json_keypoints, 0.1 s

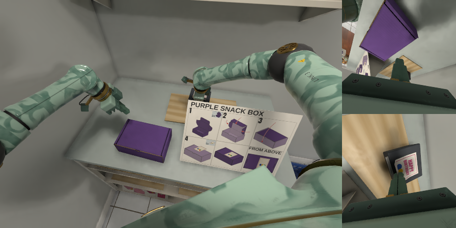R 569 -376 120, 32 -26 -91, 72 -56 42, 0. L 536 9 205, -3 -42 -91, 100 -7 -1, 0. Base. Head -21 51. Camera 96 -27 683, 58 -22 -78, -36 -93 0
{"right": {"points": [529.8, -344.0, 229.2, 561.4, -370.2, 116.0, 575.7, -381.3, 124.4]}, "left": {"points": [540.2, 59.0, 314.0, 546.2, 8.2, 205.0, 526.2, 9.5, 205.1]}, "base": [0.0, 0.0, 0.000], "head": [-0.367, 0.898]}

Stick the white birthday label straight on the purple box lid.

{"right": {"points": [539.6, -351.9, 244.9, 571.2, -378.1, 131.7, 585.5, -389.3, 140.0]}, "left": {"points": [540.5, 58.8, 313.7, 546.5, 7.9, 204.7, 526.6, 9.3, 204.8]}, "base": [0.0, -0.2, 0.000]}
